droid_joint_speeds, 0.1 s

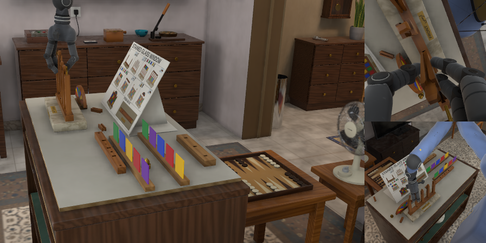R joints 117 16 -111 121 -64 18 44, 565 49 191, -6 0 -100, -87 49 6, 7, tips 0 -16 177, 15 18 178, -15 9 177. Torso joints 686. Base. Camera 349 -1748 610, 36 87 -34, 93 -37 4

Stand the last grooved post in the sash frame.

[-0.03, -0.01, -0.01, 0.00, 0.01, -0.03, 0.00, 1.00, 0.000, 0.000, 0.000, 0.000, 0.000, 0.000, 0.000, 0.000, 0.000, 0.000, 0.000, 0.000, 0.00]
